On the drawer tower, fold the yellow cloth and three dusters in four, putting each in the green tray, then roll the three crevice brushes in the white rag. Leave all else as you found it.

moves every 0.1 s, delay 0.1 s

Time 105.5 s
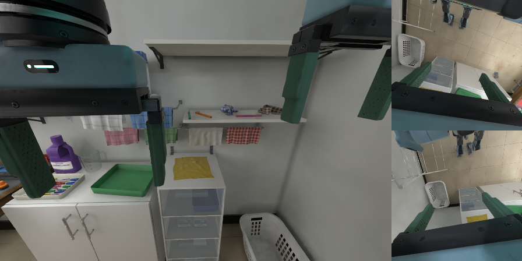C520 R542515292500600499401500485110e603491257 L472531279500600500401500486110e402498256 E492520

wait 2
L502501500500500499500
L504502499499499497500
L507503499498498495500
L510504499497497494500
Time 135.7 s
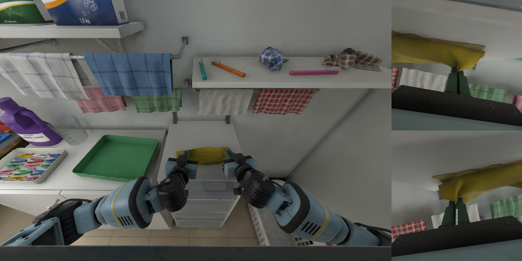C543 R531617339479536591403500478006e611608254 L488617336512536593401500513002e407610269 E500543

R505481510502500500500 L504481514503500500500
R504480510503500500500 L504480513
R503480511503500501500e503492510 L503480513503500499500
R502480510503500501500 L501479512503500499500
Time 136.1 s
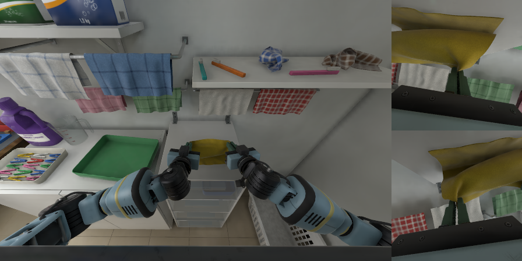C543 R533609343479532592402500478006e611605257 L490609342512533594401500513002e410608273 E500543

R501479510503500501500 L501479511503500500500e501490511
R500478510503500501500 L501478511504500500500
R500479510504500501500 L500479511504500499500
R500479510504500500500 L500479510504500499500
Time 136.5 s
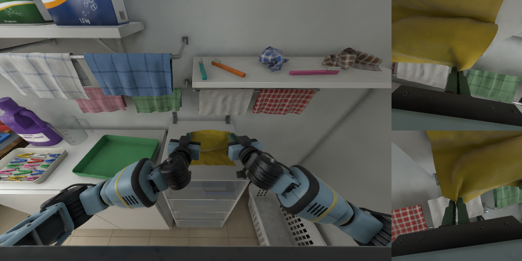C543 R533600347479528594402499478006e612602261 L490600347512527595401500513002e411604277 E500543

R500478510504500500500 L500478509504501499500
R500477510504500501500 L500478509504500500500
R500478509504500501500 L499478509504500500500e500490509
R500477509504500501500 L500477509504500499500e500489510
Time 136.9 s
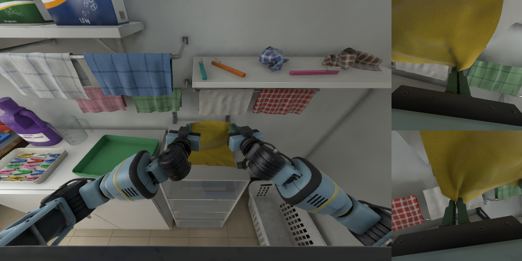C543 R533591352479522595402500478006e611600265 L490591351512522597401500513002e411601280 E500543

R500478509504500501500 L500478509504500499500
R500477509504500501500e499491510 L500477509504500499500
R500477509504500501500 L500477509504500500500
R500477509504500501500 L500477509504500500500
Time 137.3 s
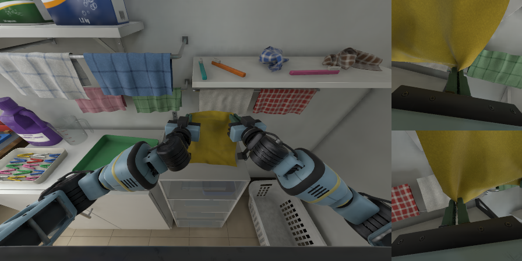C543 R533581356478516596402500478006e610598269 L490581355513516598401500513002e412597284 E500543

R500479508504500501500 L500479509504500499500
R500479508504500501500 L500478508505500499500
R500481507504500500500 L500481507504500499500e500491506
R500484506503500500500 L500484505503500500500
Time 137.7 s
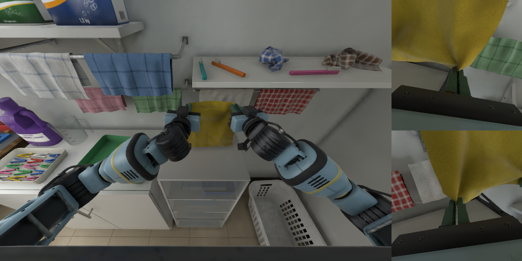C543 R533572359478510597402500478006e608595272 L490572359513509599401500513002e413594286 E500543

R500489504502500501500 L500489504502500500500
R500494502 L500494502
R500498501501500500500
hold
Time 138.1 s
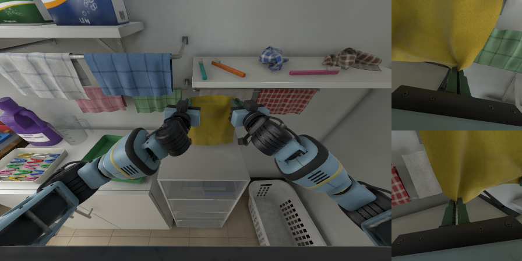C543 R533568361478507597402499478006e608594274 L490568360513507599401500513002e413591288 E500543

hold
hold
hold
hold
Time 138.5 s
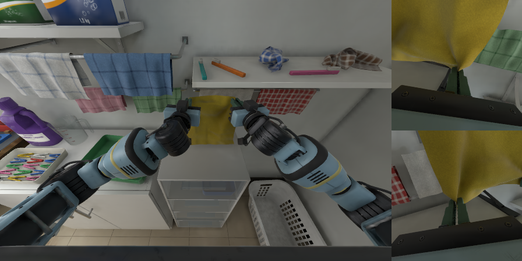C543 R533568361478507597402500478006e608594274 L490568360513507599401500513002e413591288 E500543

hold
hold
hold
hold
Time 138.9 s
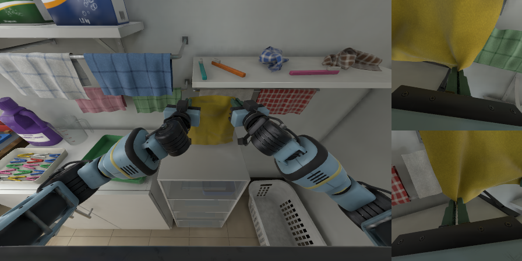C543 R533568361478507597402500478006e608594274 L490568360513507599401500513002e413591288 E500543

hold
hold
hold
hold
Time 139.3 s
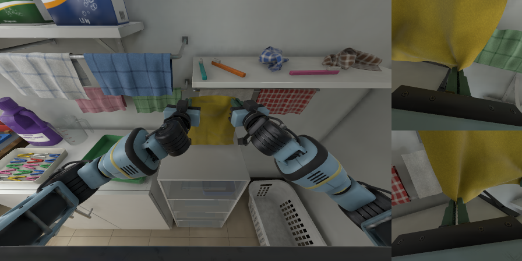C543 R533568361478507597402500478006e608594274 L490568360513507599401500513002e413591288 E500543

hold
hold
hold
hold
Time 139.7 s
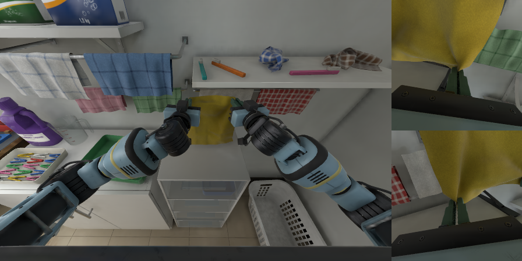C543 R533568361478507597402500478006e608594274 L490568360513507599401500513002e413591288 E500543

hold
hold
hold
hold
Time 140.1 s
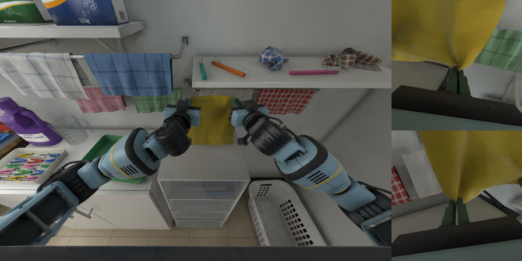C543 R533568361478507597402500478006e608594274 L490568360513507599401500513002e413591288 E500543

hold
R499503498499500500500 L499504498
R498507495498500499500 L497508496499500500500
R496511492497500499500 L496512493497500500500
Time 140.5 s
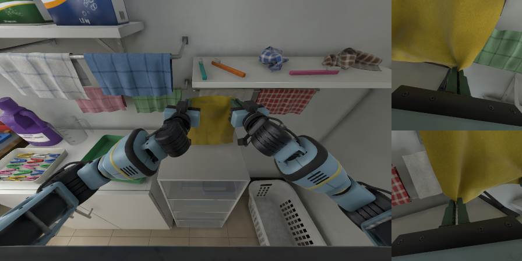C543 R533569360478508597402500478006e607594274 L490569360513507599401500513002e413592288 E500543

R496514491497500499500e501503497 L496514491496500500500
R497516489497500499500e503503495 L497516489496500501500
R499517487496500499500 L499516487496500501500
R500516485496500499500 L499516486496500500500
